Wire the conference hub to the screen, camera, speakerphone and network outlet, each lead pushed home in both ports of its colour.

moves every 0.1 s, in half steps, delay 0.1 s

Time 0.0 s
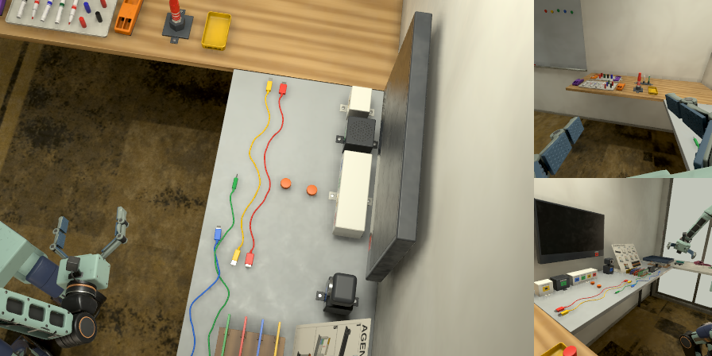C569 R409862368499519598595471507138e357780311

hold
B500501500
B501504500
B502508500
B503512500
B504515500
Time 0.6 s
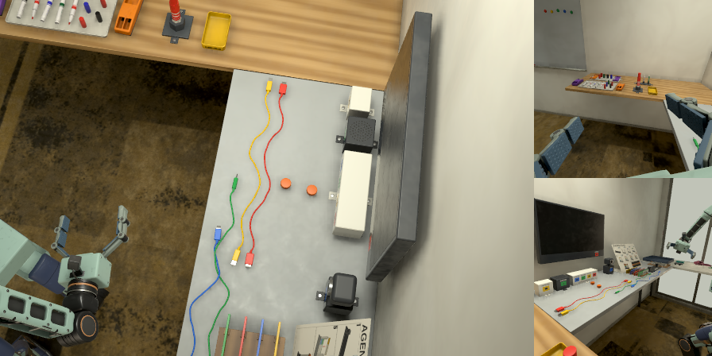C569 R410862369499519598595471507138e358780312

B505518500
B505522500
B506525500
B507527500
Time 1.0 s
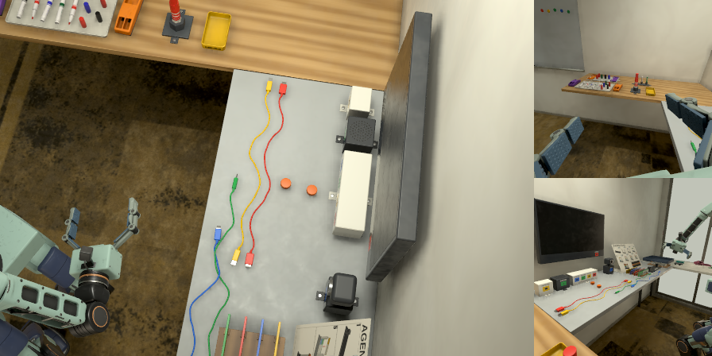C569 R416862374499519598595471507138e364780317

B507530500
B508533499
B509534499
B509535500
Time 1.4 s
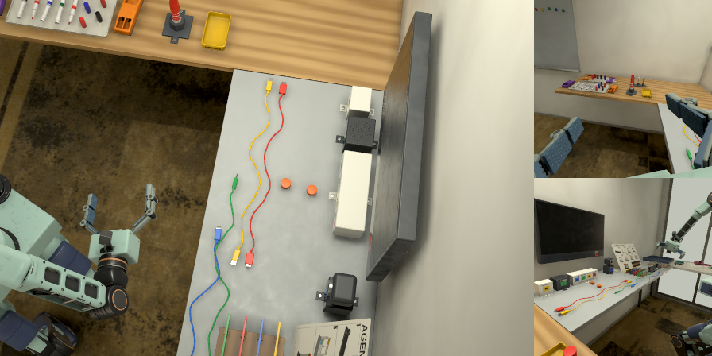C569 R426862383499519598595471507138e374780327

B509537500
B509538500
B509539500
B509538500
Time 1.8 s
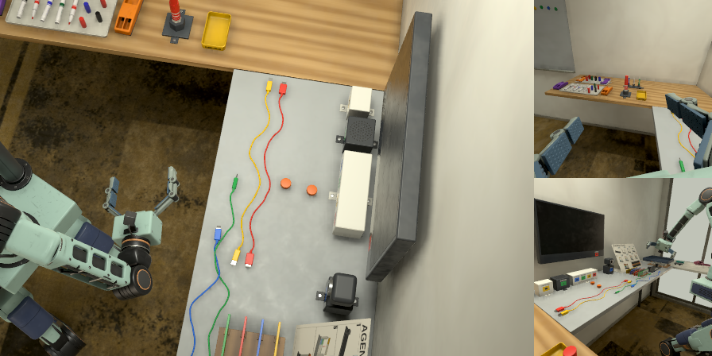C569 R438862394499519598595471507138e386780338

B510538500
B510537500
B509536500
B508534499
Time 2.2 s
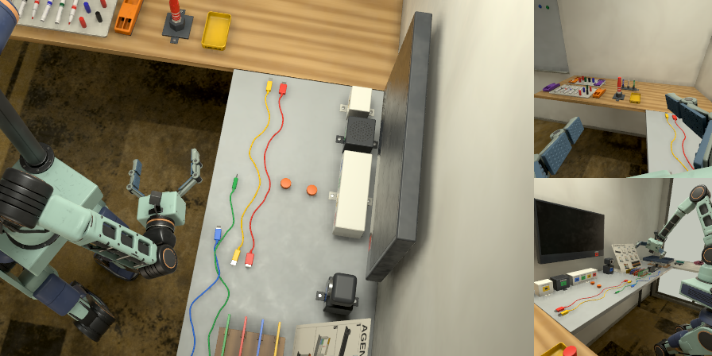C569 R451862406499519598595471507138e399780349

B508532499
B507530500
B507529500
B506526500
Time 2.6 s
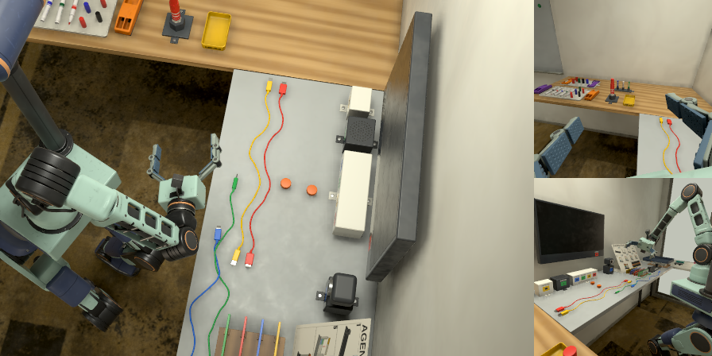C569 R462862415499519598595471506138e410780359

B506523500
B505520500
B504516500
B503512500
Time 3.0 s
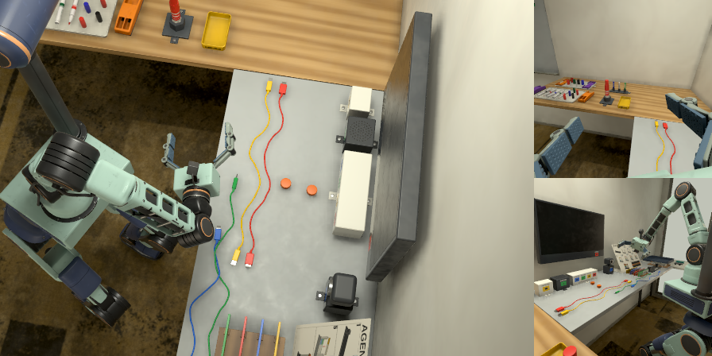C569 R470862423499519598595471506138e418780366

B502509500
B501505500
hold
hold
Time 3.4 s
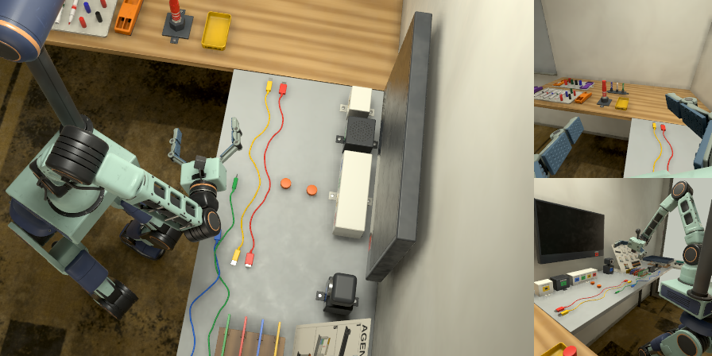C569 R473862426499519598595471506138e421780369

hold
hold
hold
R499508502497498503500
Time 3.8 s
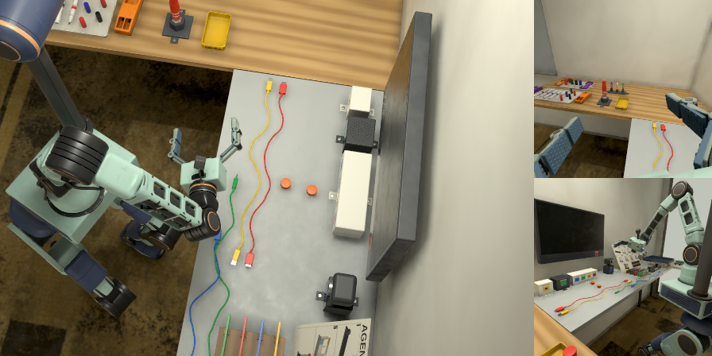C569 R473862425499519598595471506138e421780369

R496522509493494510500
R494538514488490516500e520512490
R491554519481486522500e525516486
R492570521472484527500e533520486
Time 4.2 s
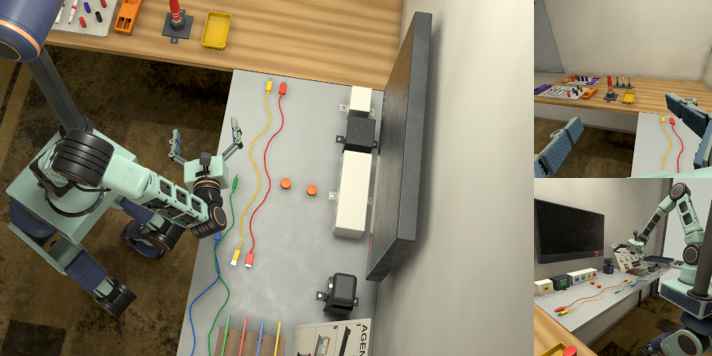C569 R472868428492525596597480514138e423781368

R495582526466484527500e540526488
R503590526461486524500e547530489
R514594527456488521500e552536491
R528594531454494515500e552540493
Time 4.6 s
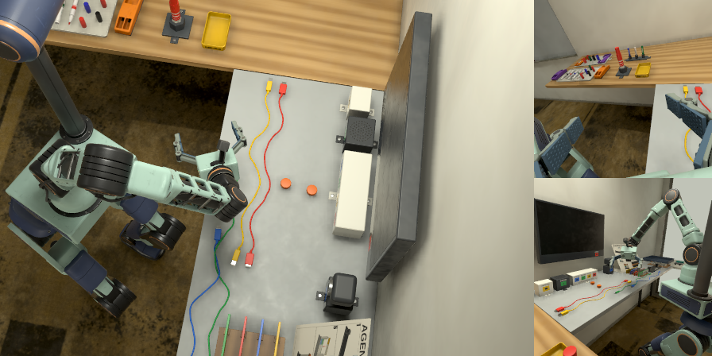C569 R472887433473546585596505528138e433787365

R545588541456500506500e553542497
R565580552460508499500e556546498
R583566563469516492500e555548503
R595550575477522486500e552550506
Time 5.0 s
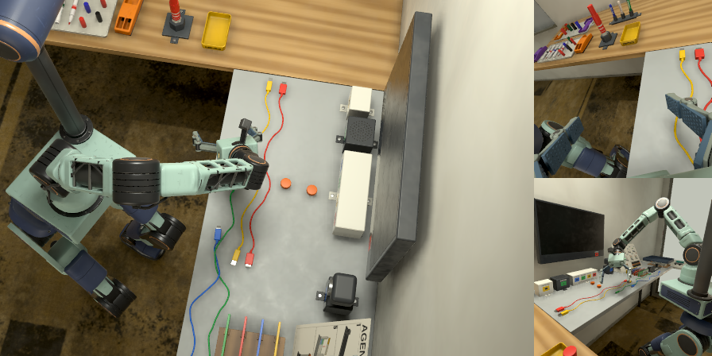C569 R483906443471568568596518523138e446798363

R597530584485526484500e546548508
R600512594495530483500e544550508
R597494597504530484500e538548510
R589480593510530485500e534544509
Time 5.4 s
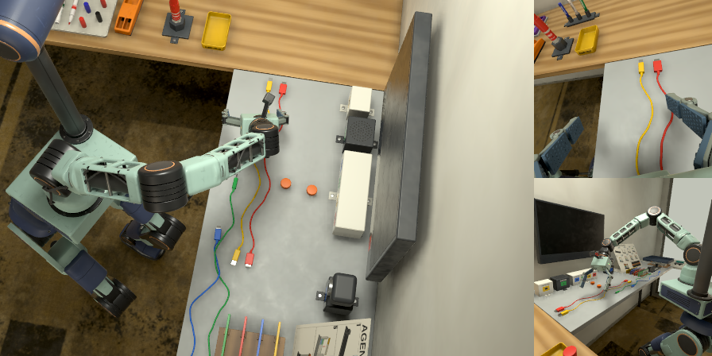C569 R505912462491575565600509504138e457809365

R577470586513528488500e528538509
R562468571516524489500e521532507
R547472553514520492500e516526504
R531478535511514495500e511518501
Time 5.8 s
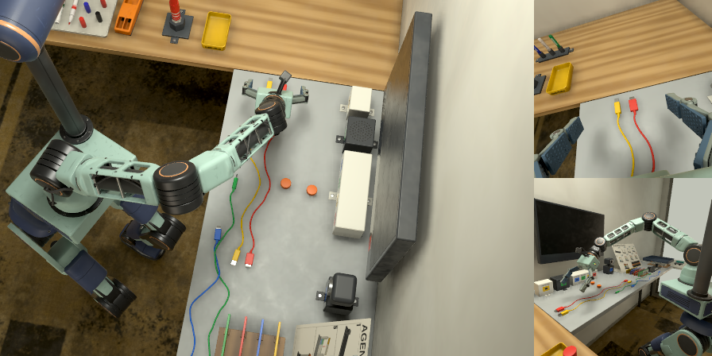C569 R521906479509569572599501486138e464818368

R516488518e506510500
R506496507504502499500e502504499
Re499502498
hold
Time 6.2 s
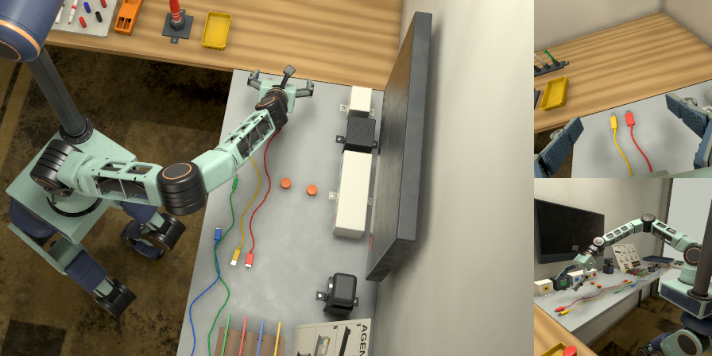C569 R524903483514566574598500482138e466821369

hold
R499516498500500500479
R499534498498500501460
R499552498498498501460
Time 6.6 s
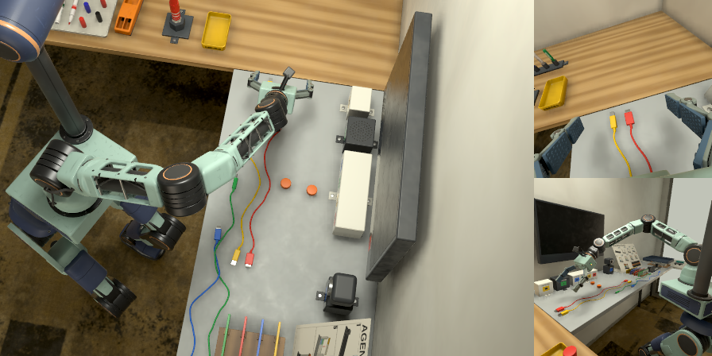C569 R524906483514566574598500482134e466822368

R501558498500498500460
R501548498500500500460
R499530498500500500460
R498512501500500500473
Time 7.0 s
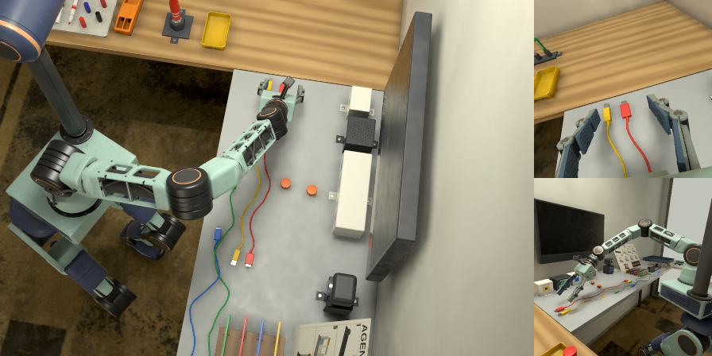C569 R524916483513566574598500482080e469828369

hold
R500500500
hold
R500504500500500500485
R500516506
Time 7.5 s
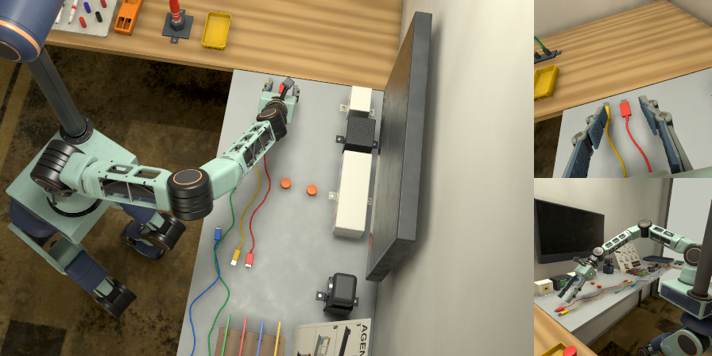C569 R524917483513566574598500482061e469830369

R501530512500500500481
R502540514
R504542513500500500495
R501534510
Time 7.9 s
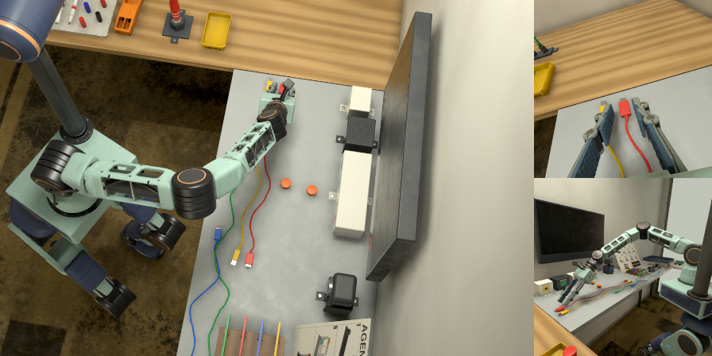C569 R524923485513566574598500482036e471833371

R500520506
R502508501
hold
R500506500498500501490
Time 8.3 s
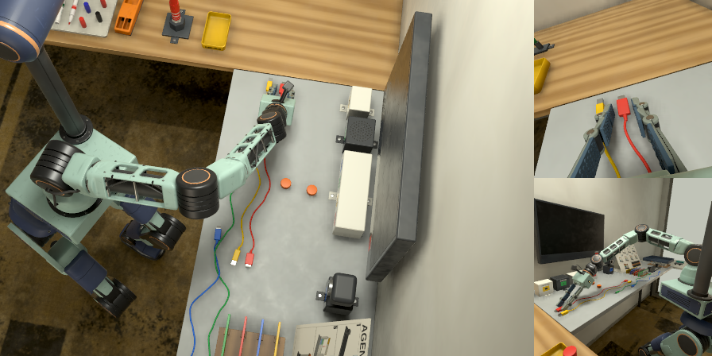C569 R524927486513566574598500483035e473837372

R500506500498500501490
R498506501500498500470
hold
R500506500
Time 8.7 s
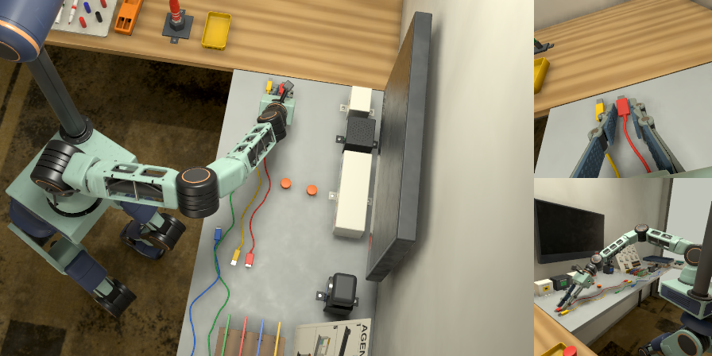C569 R524927486513566574599500483025e473837372

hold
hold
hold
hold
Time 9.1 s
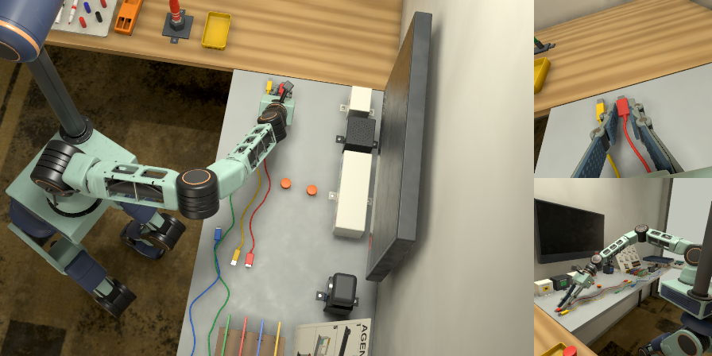C569 R524927486513565575599500483020e473837372

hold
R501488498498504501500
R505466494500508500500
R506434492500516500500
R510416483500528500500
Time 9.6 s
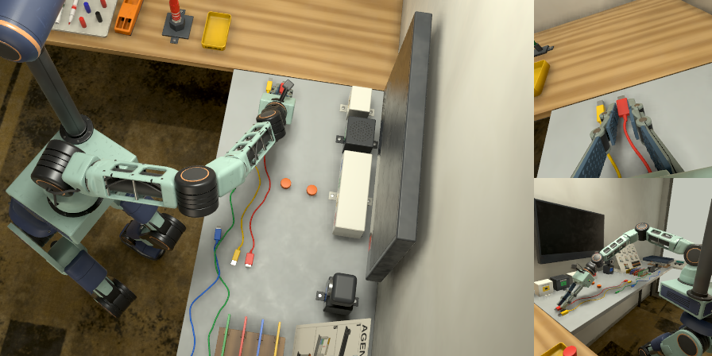C569 R525924486515566574598500480020e472833372

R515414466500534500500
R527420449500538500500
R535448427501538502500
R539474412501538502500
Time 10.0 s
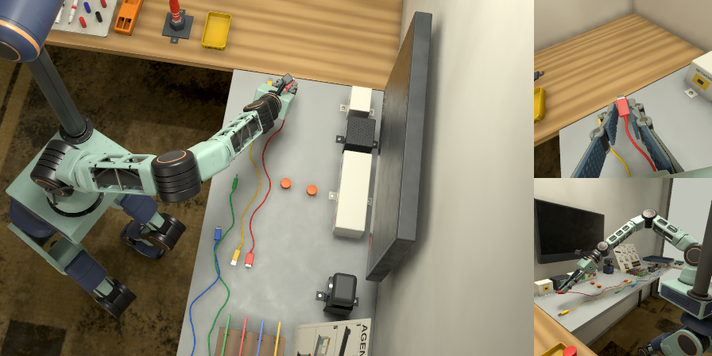C569 R528907479533566568590499457021e462812373

R534494401500538500500
R524500397500538500500
R512500397500538500500e460458493
R507500394500538500500
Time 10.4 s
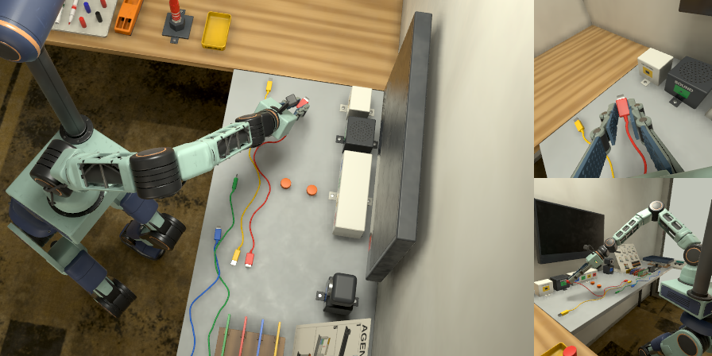C569 R535903458550565557575500433020e453802370

R501500396498538501500
R498502394498538501500
R495502397498538501500
R494502393498538501500
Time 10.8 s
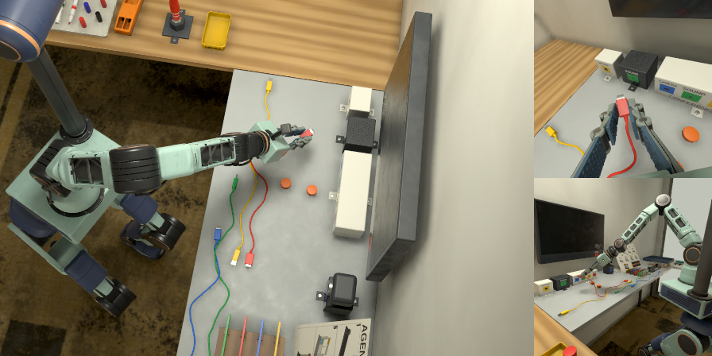C569 R536903435564565540553500415020e444794369

R492500394500538500500
R493500396500538500500e471476517
R495504395498538501500
R498510399498538501500
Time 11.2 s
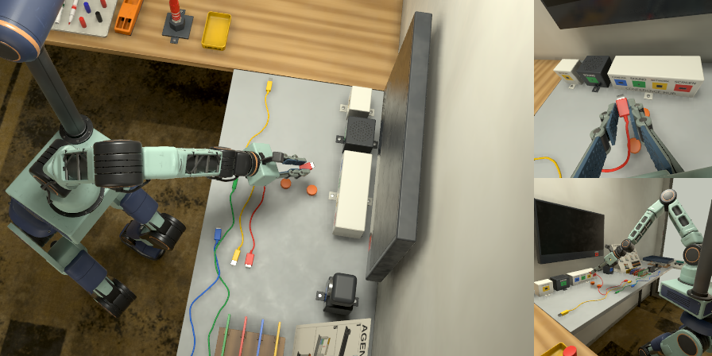C569 R534903412573565520526500403020e437788370

R512526405498538501500
R527542419501536502500
R536550446500532500500
R536550467498528501500
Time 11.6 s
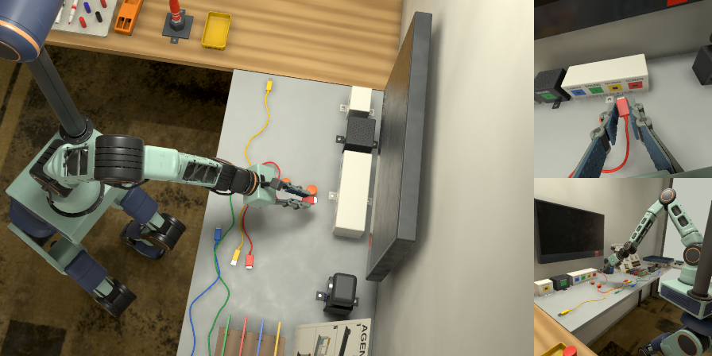C569 R536908392576565499499500400020e440790371

R527538486498518501500
R518524497
R510510499
R504504501500500500500
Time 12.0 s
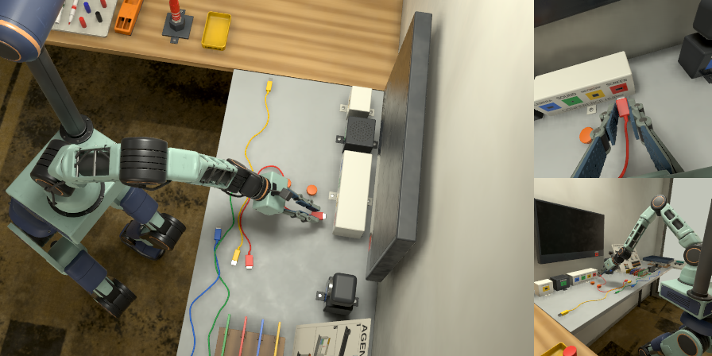C569 R543917387575565488484500401020e449797373

hold
hold
R504502501500502500500
R513504502498504501500
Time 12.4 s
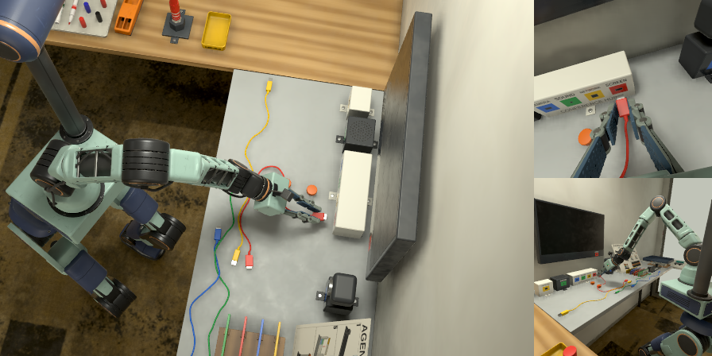C569 R543917387575565488484500401020e450797373

R521506502498506501500
R525508499498506501500
R520506498
R514502498500502500500
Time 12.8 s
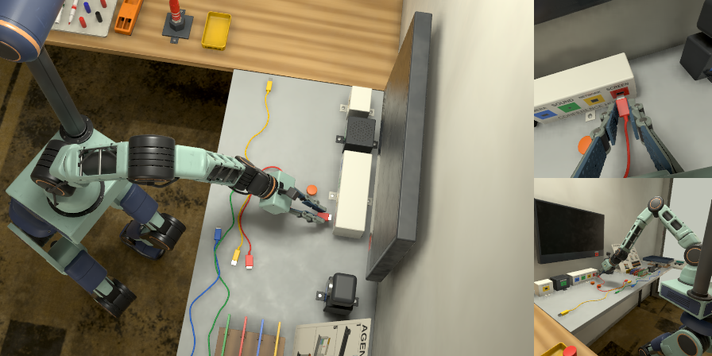C569 R547918387574565484480498402020e453799376

R510498499
R510498499
R513496496
R517494493499500496500
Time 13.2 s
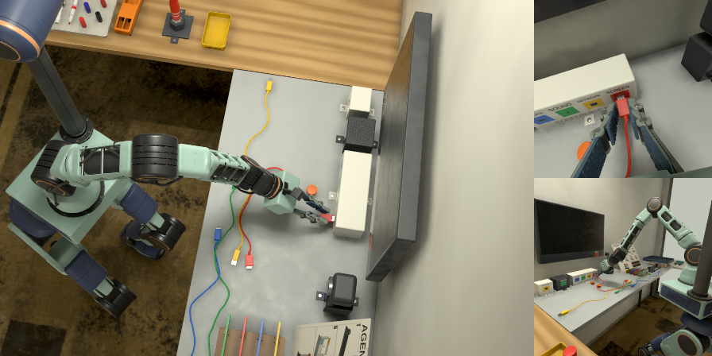C569 R549919387573566484479498402020e454800377

R524492491498500492500
R530490489
R538488487497502490500
R542486486497502488500
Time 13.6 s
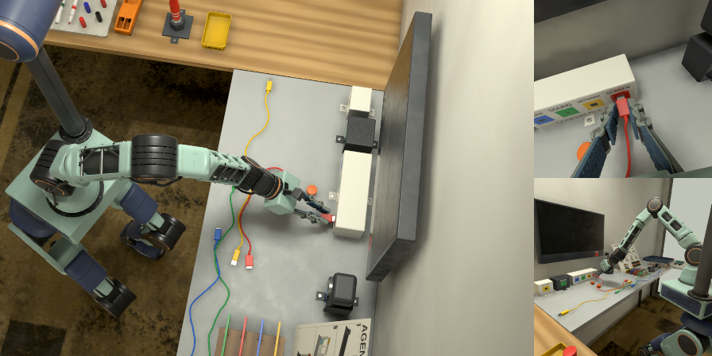C569 R549919387573566484480499402020e454800377

R537490485
hold
hold
R513496494499500496500
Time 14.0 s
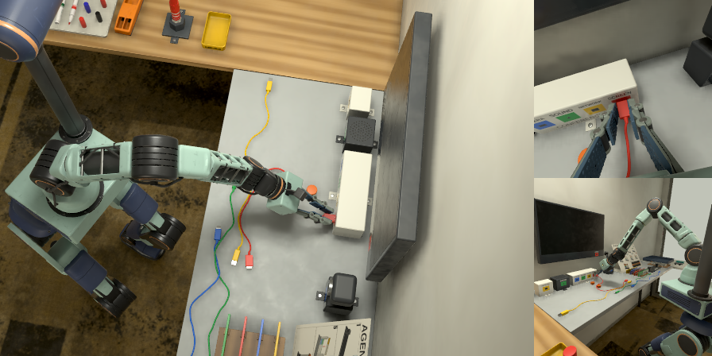C569 R552918386574565484480499402020e454801377

R502498499499500498500e497496505
R498500501499500498500
R498500501499500498525
hold
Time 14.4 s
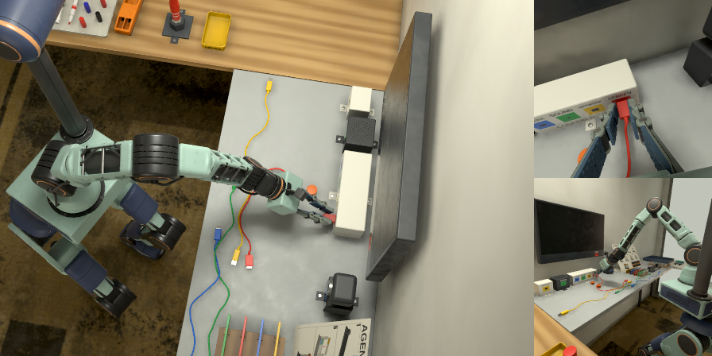C569 R552918386574565484480498402020e454800377

hold
hold
hold
R500500500
